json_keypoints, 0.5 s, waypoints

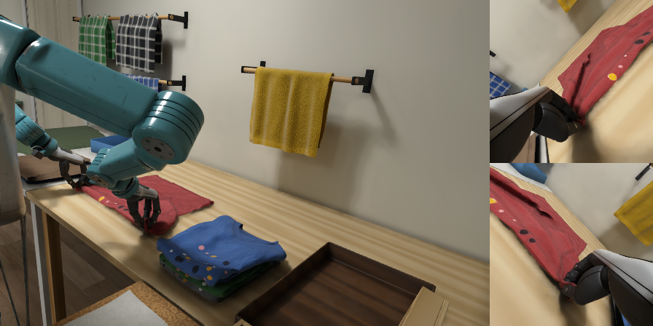R 381 -195 28, 7 1 -100, 99 10 7, 0, tips 16 43 123, 23 53 125, 4 52 124. L 382 188 26, 7 -1 -100, -99 14 -7, 0, tips 15 -44 122, 22 -58 125, 4 -56 124. Base. Camera -112 -892 462, 76 58 -28, 62 -78 8
{"right": {"points": [373.2, -196.1, 147.4, 371.5, -195.8, 27.0, 391.4, -193.7, 28.3], "thumb": [15.7, 42.8, 122.7], "index": [22.9, 53.1, 125.1], "middle": [3.9, 51.9, 123.9]}, "left": {"points": [373.6, 189.0, 146.0, 372.0, 189.4, 25.6, 391.7, 186.6, 27.0], "thumb": [15.2, -44.0, 122.2], "index": [21.6, -57.5, 124.6], "middle": [4.5, -55.7, 123.5]}, "base": [0.0, 0.0, 0.000]}

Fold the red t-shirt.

{"right": {"points": [370.9, -196.1, 147.5, 368.6, -195.7, 27.0, 389.6, -193.6, 28.5], "thumb": [15.5, 36.8, 123.8], "index": [21.5, 57.2, 125.2], "middle": [3.9, 56.9, 124.9]}, "left": {"points": [370.9, 189.2, 146.0, 366.4, 190.0, 25.3, 391.9, 186.4, 27.1], "thumb": [15.2, -33.9, 124.2], "index": [20.6, -59.5, 125.6], "middle": [4.4, -60.7, 125.6]}, "base": [-0.1, 0.1, 0.000]}
